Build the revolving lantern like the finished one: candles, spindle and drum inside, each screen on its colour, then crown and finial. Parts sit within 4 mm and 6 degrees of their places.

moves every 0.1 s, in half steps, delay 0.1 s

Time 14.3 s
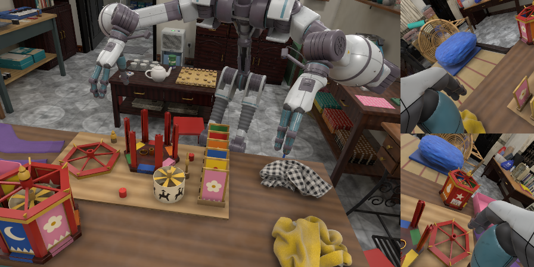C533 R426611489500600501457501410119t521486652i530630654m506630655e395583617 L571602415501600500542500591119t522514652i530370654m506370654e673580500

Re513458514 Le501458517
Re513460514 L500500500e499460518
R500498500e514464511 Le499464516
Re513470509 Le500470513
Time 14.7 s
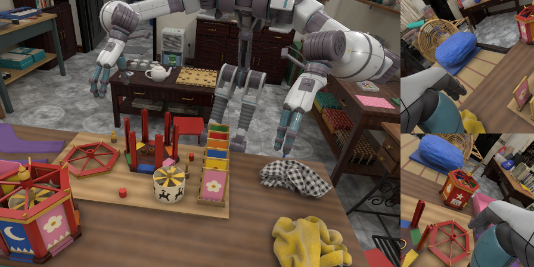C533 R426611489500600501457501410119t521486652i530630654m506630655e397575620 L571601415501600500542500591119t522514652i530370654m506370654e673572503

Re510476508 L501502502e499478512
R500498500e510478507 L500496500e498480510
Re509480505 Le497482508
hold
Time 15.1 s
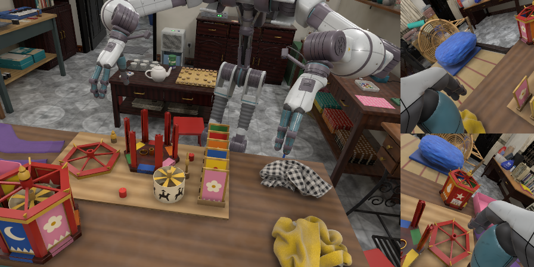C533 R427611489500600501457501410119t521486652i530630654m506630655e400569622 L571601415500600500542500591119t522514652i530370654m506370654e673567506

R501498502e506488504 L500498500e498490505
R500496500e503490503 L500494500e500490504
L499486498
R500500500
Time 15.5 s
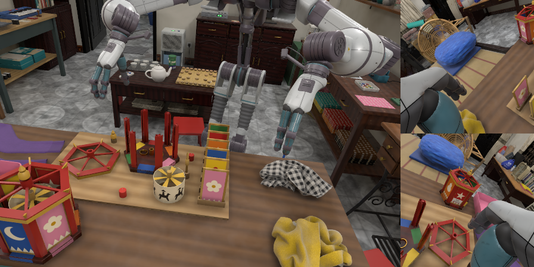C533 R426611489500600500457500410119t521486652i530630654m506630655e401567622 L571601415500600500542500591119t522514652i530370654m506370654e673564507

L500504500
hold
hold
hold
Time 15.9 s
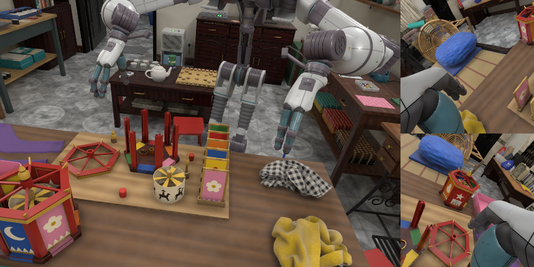C533 R426611489500600501457500410119t521486652i530630654m506630655e401567622 L571601415500600500542500591119t522514652i530370654m506370654e673564507

R506500484499502498500t500501501i500499501m500498500
R512502464t500505501i500495501m500495500
R520508438500504496500t500508501i500492501m500492500
R524512423500506496500t500511501i500492500m500490500
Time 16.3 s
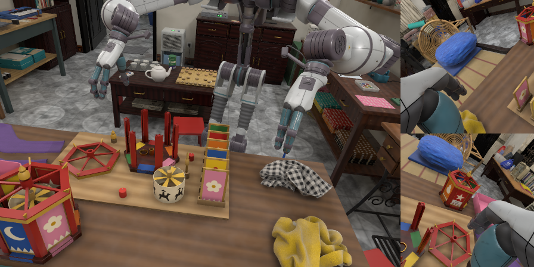C533 R428611486501600500456501410119t521488652i530626655m506628654e402567619 L571601415501600500542500591119t522514652i530370654m506370654e673564507

R529514414499506494500t500511501i500496498m500490500
R527514415499506494500i500497498m500489500
R525512416497506495500i500496499m500489500
R528512417497508495500t500502498i500493500m500489500
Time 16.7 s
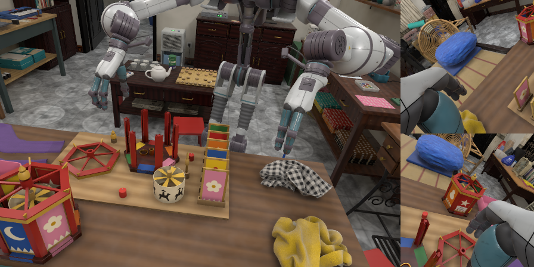C533 R433614470505600501453503412093t522502655i530616655m506615654e409571603 L571601415501600500542500591119t522514652i530370654m506370654e672564507

R528516417497508495500t500505499i500490500m500490500
R527516415497506495500t500508500i500490500m500490500
R527514415498506496500t500510500i500490500m500489500
R527512415498506496500t500511500i500490500m500489500
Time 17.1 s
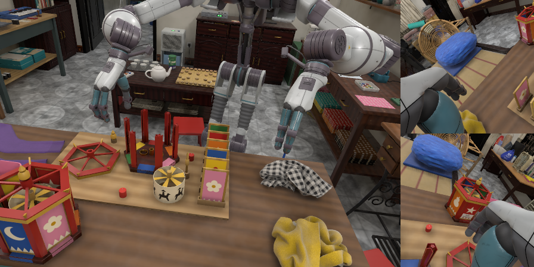C533 R438618453510599500449505414075t522507653i530605655m506601655e417572588 L571601415501600500542500591119t522514652i530370654m506370654e672564507

R528516417497506495500t500510500i500489500m500489500
R526520418496506495500t500510500i500489500m500495500
R525526420496506495500t500510500i500489500m500495500
R523534421497506497500t500510500i500495500m500496500
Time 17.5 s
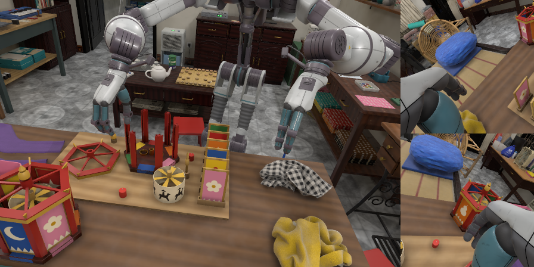C533 R444621436514599499446507416049t521520653i530591655m506588655e429572573 L571601415501600500542500591119t522514652i530370654m506370654e672564507

R523544426498506496500t500502500i500498500m500498500e573508438
R522552433498506496500t501512498i500490498m500494499e576510441
R520564442497506497500t500502500i500498500m500499500
R513570452497504497500t500501500i500499500
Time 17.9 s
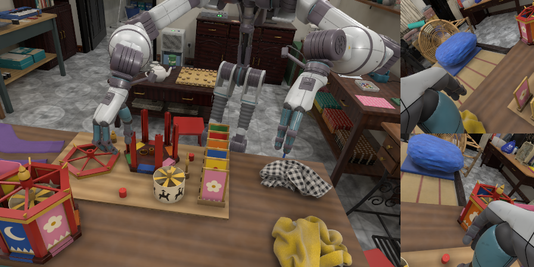C533 R449629421518598498443509418034t522529653i530583654m506584654e443573559 L571601415501600500542500591119t522514652i530370654m506370654e672564507

R510580465t499499501i500504501
R505582478497502499500m500501500
R503574488m500501500
R498558496
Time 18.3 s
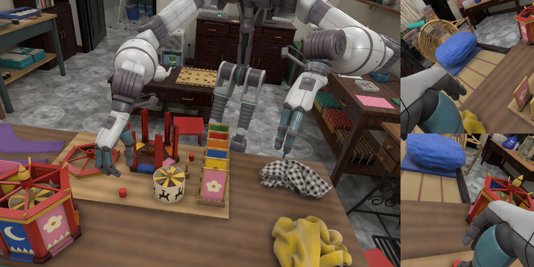C533 R452644413520598497442510419032t521531653i530584655m506584654e456575551 L571601415501600500542500591119t522514652i530370654m506370654e672564507

R498530501
R498510501
R500500500
hold
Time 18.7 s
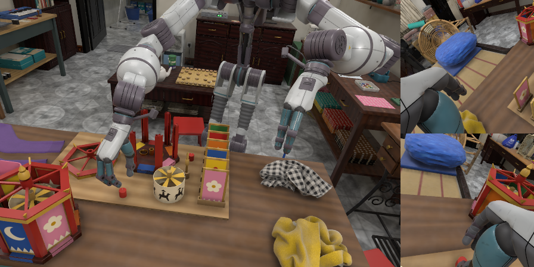C533 R451652413520598496441509419032t521532654i530584655m506584654e460577550 L571601415500600500542500591119t522514652i530370654m506370654e673564507

hold
hold
R496512502
R495526503
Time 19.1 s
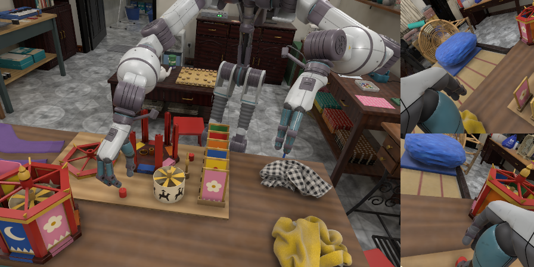C533 R452652413519598496441509420032t521532654i530584655m506584654e460577550 L571601415500600500542500591119t522514652i530370654m506370654e673564507

R495550504
R496560502
R496554502
R500536500
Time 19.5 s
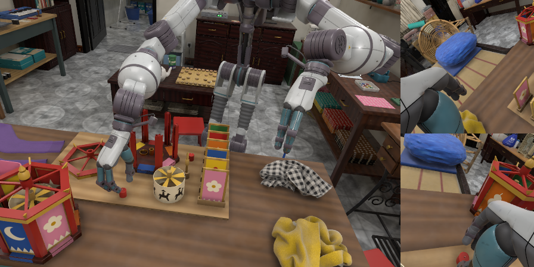C533 R450660414520598497441509419032t521532654i530584655m506584654e464578549 L571601415500600500542500591119t522514652i530370654m506370654e673564507

R498516501
hold
hold
hold
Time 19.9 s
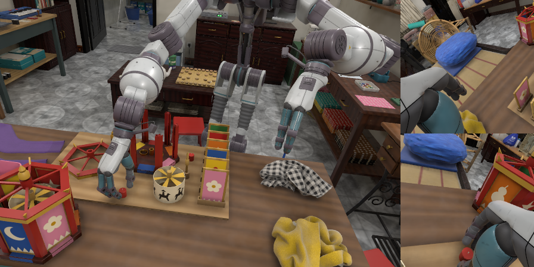C533 R450665414520598496441509419032t521532654i530584655m506584654e468579548 L571601415500600500542500591119t522514652i530370654m506370654e673564507

hold
Rt500505500i500496500m500497500
Rt500506500i500494500m500495500
R500500500t500506500i500494500m500495500
Rt500506500i500494500m500495500
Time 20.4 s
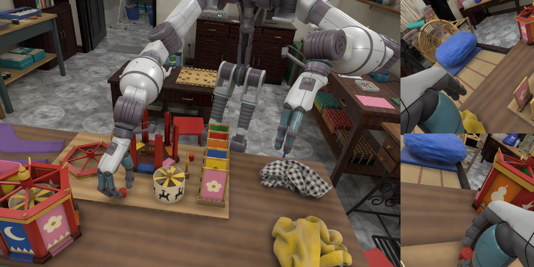C533 R450665414519598496441509419025t521536654i530581655m506582654e468579548 L571601415500600500542500591119t522514652i530370654m506370654e673564507

Rt500505500i500494500m500495500
Rt500500499i500499500m500495500
Rt500500499m500495500
Rt500505499i500495499m500500499
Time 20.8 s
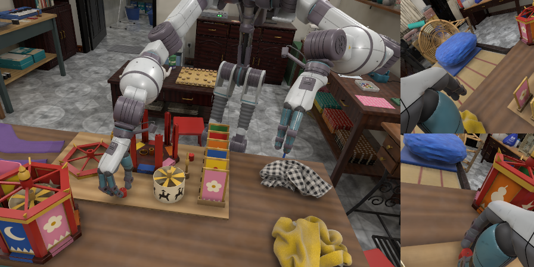C533 R450665414519598496441509419017t521538654i530577656m506576655e468579548 L571601415500600500542500591119t522514652i530370654m506370654e673564507

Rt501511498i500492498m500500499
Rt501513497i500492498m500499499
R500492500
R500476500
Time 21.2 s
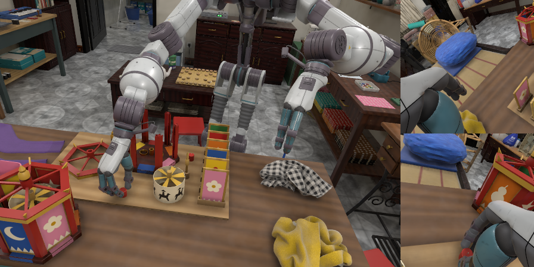C533 R450665414519598496441509419015t521540654i530576655m506576654e468579548 L571601415500600500542500591119t522514652i530370654m506370654e673564507

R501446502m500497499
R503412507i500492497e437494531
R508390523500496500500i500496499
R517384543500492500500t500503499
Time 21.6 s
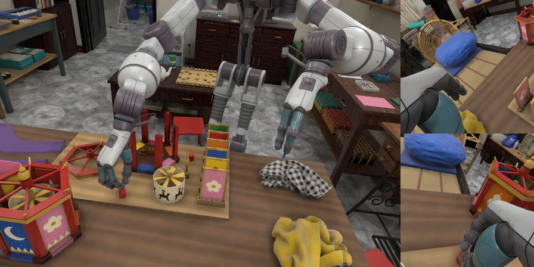C533 R451656414519598496441508420001t522550651i530568653m506573654e460578551 L571601414500600500542500591119t522514652i530370654m506370654e673564507

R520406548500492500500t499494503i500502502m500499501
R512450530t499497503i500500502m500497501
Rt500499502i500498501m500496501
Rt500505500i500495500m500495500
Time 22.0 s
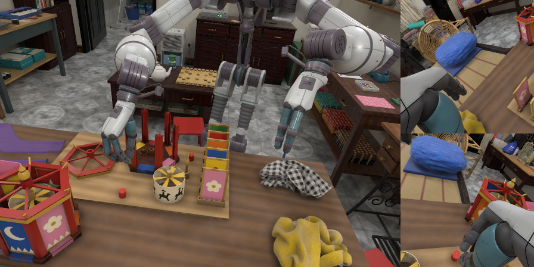C533 R453637422518598496444507417004t521546653i530569655m506572654e445577561 L571600415500600500542500591119t522514652i530370654m506370654e673564507

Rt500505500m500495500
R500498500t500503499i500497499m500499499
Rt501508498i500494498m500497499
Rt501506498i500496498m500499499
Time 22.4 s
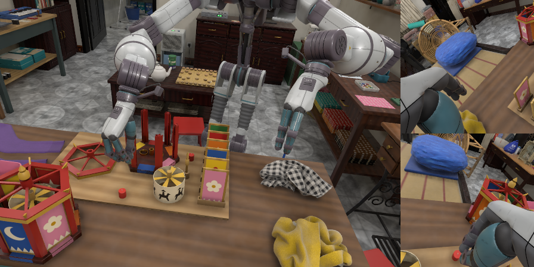C533 R454638421519598497444508417000t521550654i530565655m506566654e445577560 L571601414500600500542500591119t522514652i530370654m506370654e673564507

R499502498t500504499i500497499m500499500
R498508492t500498500i500502500m500505501
R495514485500502500500t500488500i500511500m500513501
R492520482t500481500i500511499m500516500
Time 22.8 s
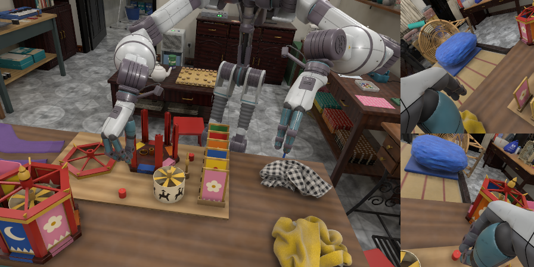C533 R454638421519598497445508417000t521551653i530566655m506566654e445577560 L571601415500600500542500591119t522514652i530370654m506370654e673564507

R490524478500504500500i499516500m500513500
R489534476500504500500
R487542473500504500500i500506500
R490542478501504502500m500501500
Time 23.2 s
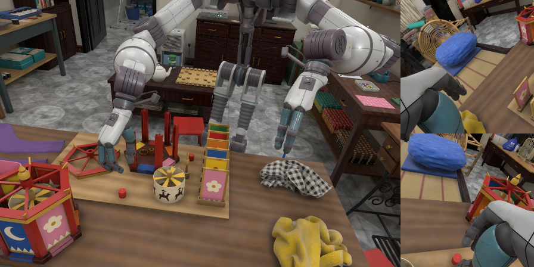C533 R452643417520598497443509418030t521533653i530583655m506583654e451576555 L571601415500600500542500591119t522514652i530370654m506370654e673564507

R492536484
R496528491
R499524498
R498514501
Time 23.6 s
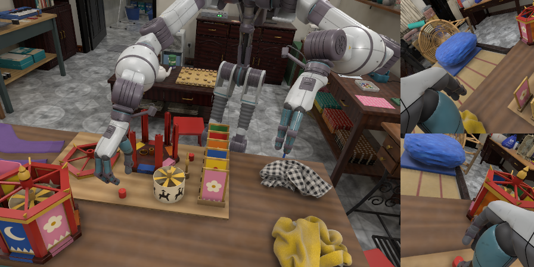C533 R450651413519598497441509419032t521532653i530584654m506584654e459576550 L571601415500600500542500591119t522514652i530370654m506370654e673564507

hold
hold
hold
hold
R501514497t500501500i500501500
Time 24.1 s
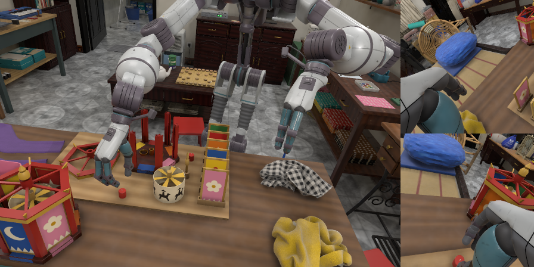C533 R450652413519598497441508420032t521532653i530584654m506584654e460576550 L571601415500600500542500591119t522514652i530370654m506370654e673564507

R501530497t501504500i500499500m500499500
R503554497t500502500i500499500
R499564498t500502500
R501556497t500506499i500497500m500498500
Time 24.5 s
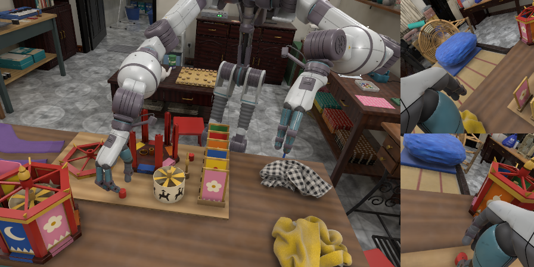C533 R450660413519598497441509419029t521534653i530583654m506583654e464577548 L571601415501600500542500591119t522514652i530370654m506370654e673564507

R499538498t500500499i500501500m500500501
R500518500t500498500i500500501m500499500
hold
R498502501i500499500
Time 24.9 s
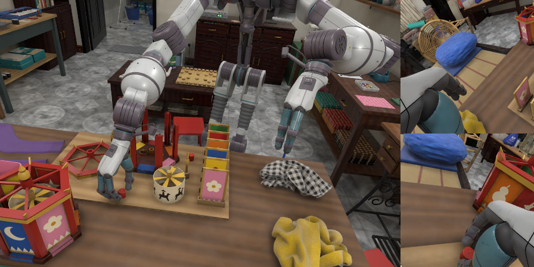C533 R450667413519598497441509419027t521535653i530583655m506582655e472577545 L571601415500600500542500591119t522514652i530370654m506370654e673564507

hold
hold
hold
hold
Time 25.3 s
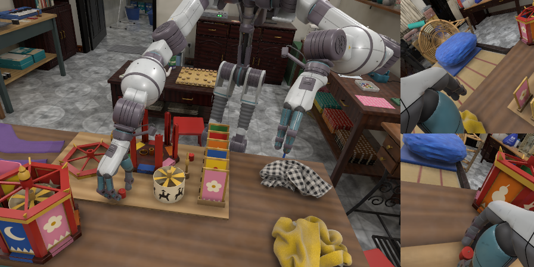C533 R450667413519598497441508420027t521534653i530582655m506582654e473577545 L571601415500600500542500591119t522514652i530370654m506370654e673564507

Rt500501500i500498500m500498500
Rt500504500i500495500m500495500
Ri500495500
Rt500504500i500495500m500495500
Rt500503500i500495500m500495500
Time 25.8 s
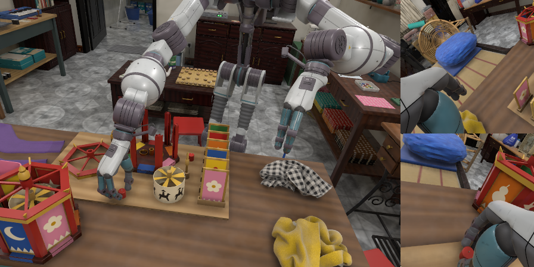C533 R450667413519598497441508420020t521537653i530578655m506578654e473577545 L571601415500600500542500591119t522514652i530370654m506370654e673564507

Rt500499500i500499500m500495500
Rt500502499i500498499m500500499
Rt501507498i500496498m500500499
Rt501510498i500495498m500499499
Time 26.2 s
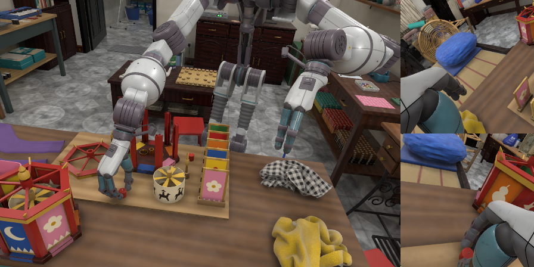C533 R450667413519598497441508420018t521537653i530576655m506574655e473577545 L571601415500600500542500591119t522514652i530370654m506370654e673564507

Rt500508498
R500496500i499495499
R500484500
R500464500i499494499m500497499
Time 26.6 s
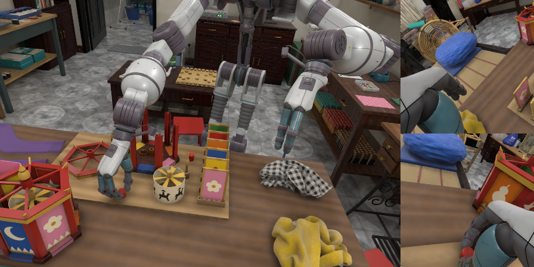C533 R450667413519598497441508420016t521539653i530576654m506575654e472577545 L571601415500600500542500591119t522514652i530370654m506370654e673564507

R501430506t501507499i500494498
R505400515499498498500i500493498e411498545
R511386534499494498500t501509498e399500557
R521388550501492497500t501511497i500493498m501497499e400498561
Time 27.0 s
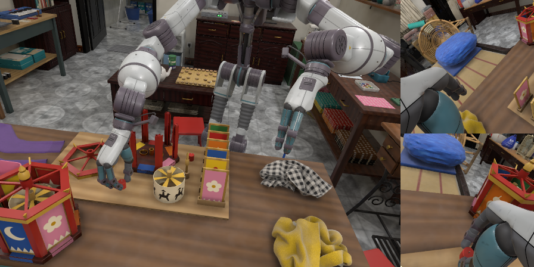C533 R451654414518598496441508419016t521539653i530575655m505575654e460577551 L571601414500600500542500591119t522514652i530370654m506370654e673564507

R532402574502488499500e400500570
R539412590502486499500t501511497i500492497m500496498e405502576
R546424604502482499500e410504583
R551440615503480497500e421506582
